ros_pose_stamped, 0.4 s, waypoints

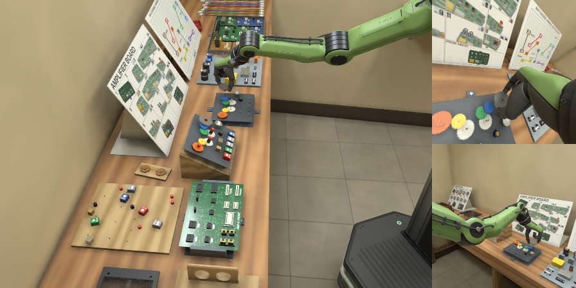R 583 -568 77, 0 0 -100, 40 -92 0, 23, tips 16 21 124, 16 72 125, 6 45 63, -10 43 56. Base. Camera 1033 663 894, -24 -73 -64, -94 33 -2
pose: {position: {x: 0.5834, y: -0.5676, z: 0.0773}, orientation: {x: -0.979, y: -0.202, z: 0.002, w: 0.001}}
gripper: {position: 0.0234}
thumb: {thumb_x: 0.0162, thumb_y: 0.0205, thumb_z: 0.1243}
index: {index_x: 0.0158, index_y: 0.0725, index_z: 0.1252}
middle: {middle_x: 0.0065, middle_y: 0.0454, middle_z: 0.0629}
ring: {ring_x: -0.0099, ring_y: 0.0431, ring_z: 0.0560}
base: {forward: 0.0000, left: 0.0000, turn_left: 0.000}

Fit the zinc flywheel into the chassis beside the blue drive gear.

pose: {position: {x: 0.5831, y: -0.5678, z: 0.0698}, orientation: {x: -0.978, y: -0.207, z: 0.001, w: 0.001}}
gripper: {position: 0.0078}
thumb: {thumb_x: 0.0178, thumb_y: 0.0415, thumb_z: 0.1193}
index: {index_x: 0.0180, index_y: 0.0528, index_z: 0.1202}
ring: {ring_x: -0.0099, ring_y: 0.0432, ring_z: 0.0560}
